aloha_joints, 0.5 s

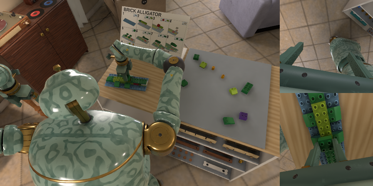R joints 119 17 -95 85 -118 107 -46, 596 -51 60, -1 -1 -100, 98 -18 -1, 30. L joints 55 127 -9 140 162 -101 65, 335 354 196, 0 0 -100, 0 -100 0, 110. Torso joints 103. Base. Camera -65 -246 857, 56 12 -82, 5 -99 -11
[0.959, 2.213, -0.154, 2.435, 2.832, -1.763, 1.132, 1.00, 2.072, 0.291, -1.656, 1.478, -2.054, 1.874, -0.808, 0.28, 0.103, 0.000, 0.000, 0.000]

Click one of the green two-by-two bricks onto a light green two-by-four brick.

[0.958, 2.212, -0.154, 2.435, 2.832, -1.763, 1.132, 1.00, 2.058, 0.303, -1.658, 1.483, -2.062, 1.858, -0.801, 0.00, 0.103, 0.000, 0.000, 0.000]
